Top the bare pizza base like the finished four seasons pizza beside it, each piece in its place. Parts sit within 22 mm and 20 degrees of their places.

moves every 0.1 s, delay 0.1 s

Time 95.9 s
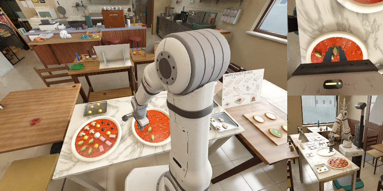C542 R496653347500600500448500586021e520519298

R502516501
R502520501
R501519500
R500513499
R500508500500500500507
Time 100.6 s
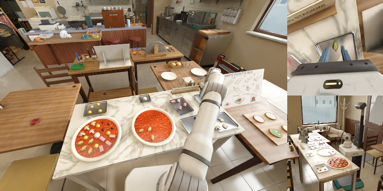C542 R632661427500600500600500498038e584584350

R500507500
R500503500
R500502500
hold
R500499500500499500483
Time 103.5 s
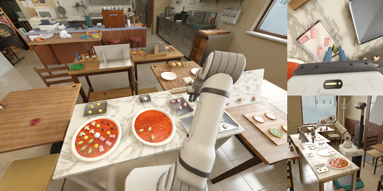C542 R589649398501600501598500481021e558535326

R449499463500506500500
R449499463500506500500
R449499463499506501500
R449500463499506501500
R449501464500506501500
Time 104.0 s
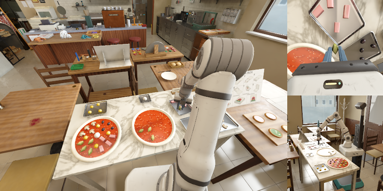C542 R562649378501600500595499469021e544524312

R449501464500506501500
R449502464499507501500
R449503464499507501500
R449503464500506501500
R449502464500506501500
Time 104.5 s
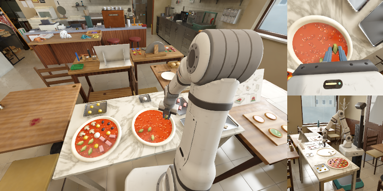C542 R534650359501600500591500458021e533518299

R449503464500506501500
R453503467500506501500
R459503471499505501500
R468502479499504501500
R478502486
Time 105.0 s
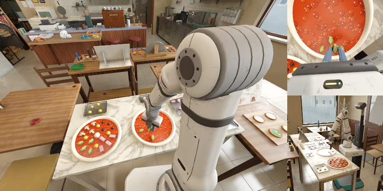C542 R509651341501600500586500449021e526517290

R489504493
R496506498500501500500
R499505501
hold
hold
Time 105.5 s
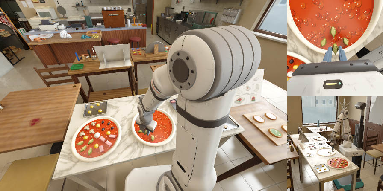C542 R505654338501600500585500447021e524517291

hold
hold
R499508499
R498517499
R498521499
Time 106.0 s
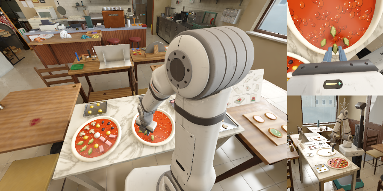C542 R504657338501600500585500447021e522518295

R499519499500500501500
R500513499
R501507500500500500507
R500503500
hold
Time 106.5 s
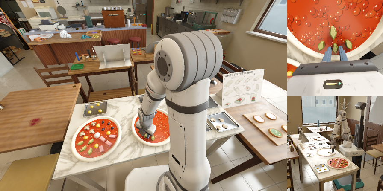C542 R504664338500600500585500447028e520521302

hold
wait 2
R500491500
R502484502
R510485507500499500500
R518489515500499500509
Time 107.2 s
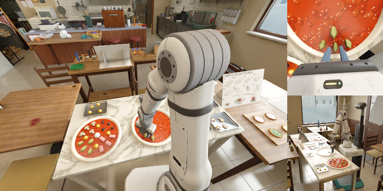C542 R505659339500600500585500447028e523519298

R528490526499498500500
R537489533
R544489538500498500500
R548491541500497499500
R550494542500497499500
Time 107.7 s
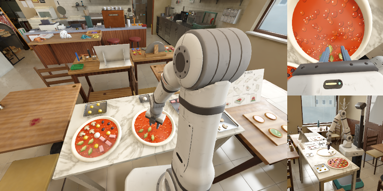C542 R524653355499600500587501450037e531520302

R550497543500497499500
R550500543501497499500
R550503543501497499500
R549506543500497499500
R548509543500497499500
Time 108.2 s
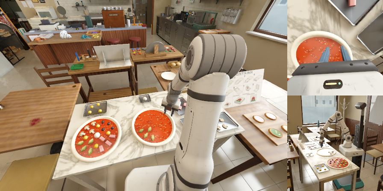C542 R551653377499600500589500455037e543527317

R545510540500497499500
R540510535
R530509526501499500500
R520507518501499500500
R510506509
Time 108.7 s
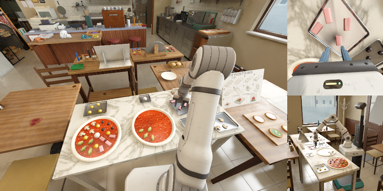C542 R571658395499600500591501459037e552537330

R503506503
R500505500
hold
hold
hold
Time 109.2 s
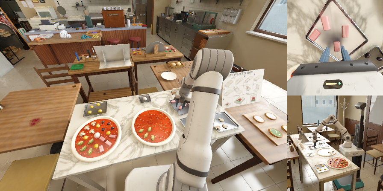C542 R573660397500600500591500459037e553538331

R503500499500502500500
R505502498500504500500
R504506498
R501510499
R500510500
R500507500
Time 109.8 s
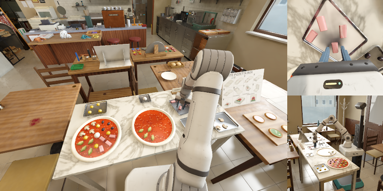C542 R575663396500600500590500456037e554540333

hold
hold
R500500500500500500482
hold
hold
hold
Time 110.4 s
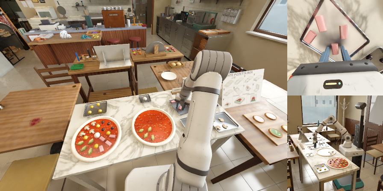C542 R575664396500600500590500456030e554540333

hold
hold
hold
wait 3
R500496500
R500491500
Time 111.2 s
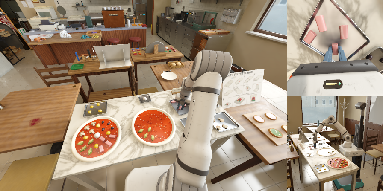C542 R575664396500600500590500456019e554540333

R500486500
R499482498
R493480491500496500500
R486479481500490500500
R478481471500485499500
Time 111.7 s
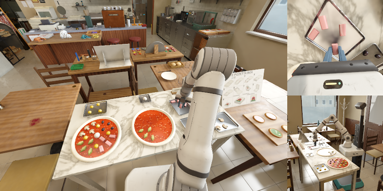C542 R572656393500600500592500460019e551534326

R473485462500481500500
R468489456499478500500
R465492452499477500500
R463496450499476500500
R463499450500476500500
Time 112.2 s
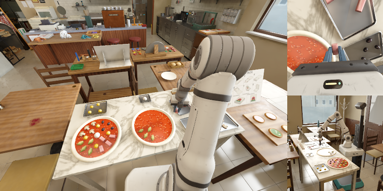C542 R556649371500600500600500497019e542522307

R464501451500476500500
R464503452499476501500
R467504455499477501500
R471504460499480500500
R478503470498485500500
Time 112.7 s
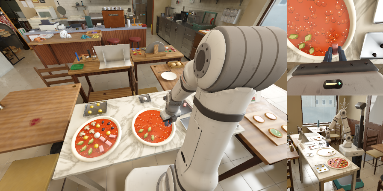C542 R537651346500600500591499541019e534516290

R485503480497490501500
R492505490497495501500
R497506497
R500505500
hold
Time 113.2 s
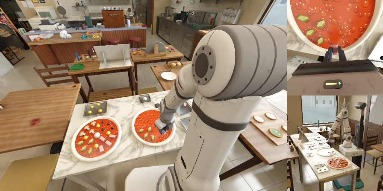C542 R531653338500600497585501552019e533516290

hold
hold
R500508500498500500500
R501517498497500500500
R501521499497500500500
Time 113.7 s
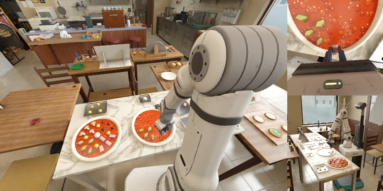C542 R531657338500600495585503552019e533517295

R501518499498500500500
R500513500
R500508500500500500507
hold
hold
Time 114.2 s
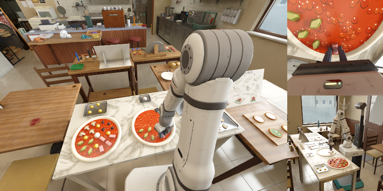C542 R531663338500600493585504552026e533520303

hold
R500500500
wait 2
R500492500
R501484501501500500500
R507484508504503500500
R514489518506508500509
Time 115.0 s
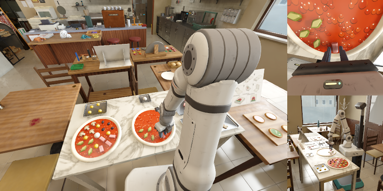C542 R532659339500600494586503551026e534518298

R522491529505512500500
R529490538502515500500
R534490544500518499500
R537492548500520499500
R538494549500520500500
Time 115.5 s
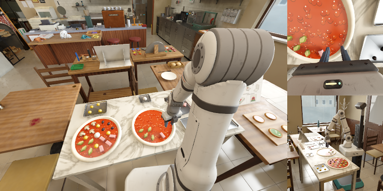C542 R546654357500600500596500527035e540521304

R539496549500519500500
R538500549501519499500
R538503549501520499500
R538506549500520499500
R538509548500519500500
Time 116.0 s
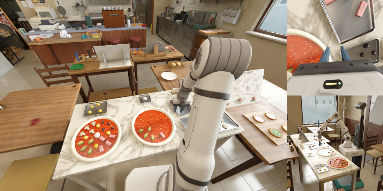C542 R568653384500600500599500490035e550531322

R534510545501518500500
R530509539501516499500
R523507530501512499500
R515506520501508500500
R507506510501505500500
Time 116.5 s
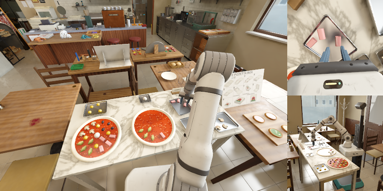C542 R584658404500600500592500462035e559543335

R502506503
R500504500
hold
hold
hold
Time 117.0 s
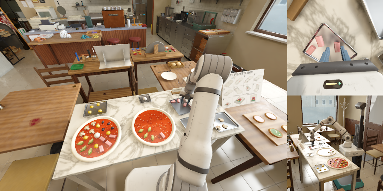C542 R585660406500600500591500459035e559545336

R502501499
R504502498
R504507498
R501510499
R500510500
R500506500
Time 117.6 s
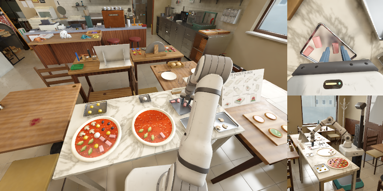C542 R586663405500600500591500459035e560546337

hold
hold
R499500500500500500484
hold
R500501500
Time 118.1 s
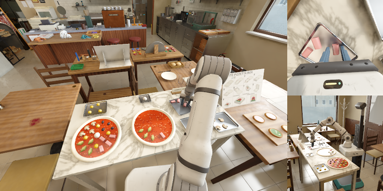C542 R586664405500600500591500459033e560547338

hold
hold
hold
hold
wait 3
R500496500
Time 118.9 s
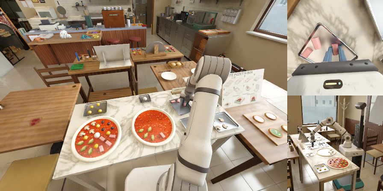C542 R586665405500600500591500459020e560547338

R500491500
R500485500
R499482498500499500500
R493480491500494500500
R485480481499487500500
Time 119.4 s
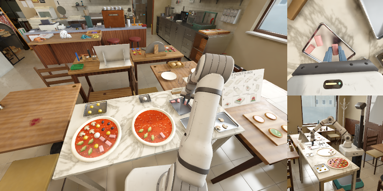C542 R585657403500600500593500463020e558542334

R477482470499479500500
R470485461500473500500
R465489455500468500500
R461492451500466500500
R460496450499465500500
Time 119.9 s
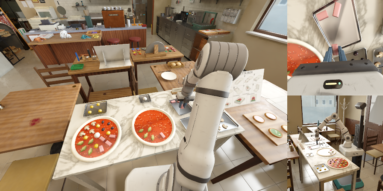C542 R568650383500600501599500513020e549528317

R461499449499465500500
R461501449499465500500
R461503450499466500500
R464504454499469500500
R468504460499472501500
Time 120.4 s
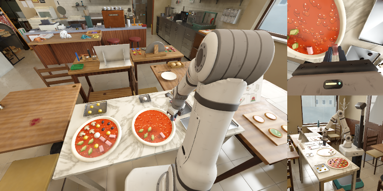C542 R547651356501600500572499570020e539519299

R476503470500478501500
R484503480500485500500
R492505490500493500500
R497506497499498501500
R500504500
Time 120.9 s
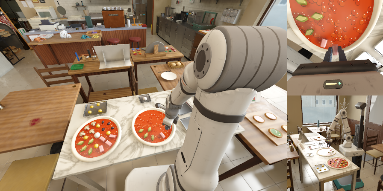C542 R539653346500600500553500585020e536517294

hold
R500500500
hold
hold
R500509500
R501517499
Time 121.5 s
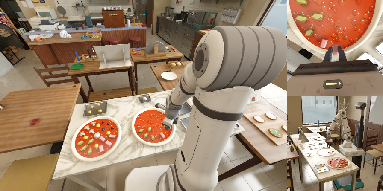C542 R539654347500600500553500585020e536518297

R501520499
R500518499
R500513500
R500508500500500500507
R500503500
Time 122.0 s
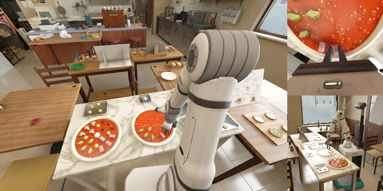C542 R540663346500600500553500585020e537521306

hold
hold
R500500500
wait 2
R500492500
R501484502
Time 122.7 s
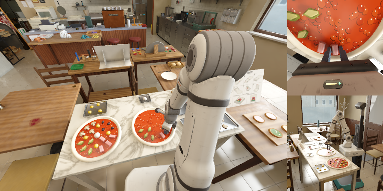C542 R539663346500600500553500585027e537521305

R505484509501505500500
R510489518500511500506
R515490530500517500500
R519490538500522500500
R523490544500525500500
